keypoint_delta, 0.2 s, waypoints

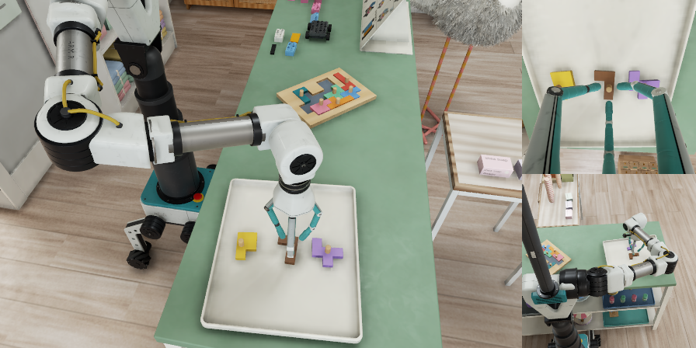R 44 787 495, 0 100 0, 80 0 -61, 37, tips 0 -25 199, 21 12 199, -22 13 199. Base. Camera 1660, -3 75 66, 100 3 0

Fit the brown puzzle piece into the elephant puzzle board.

R500510500504499497495499504t500505500i496497500m504498500 B500500500
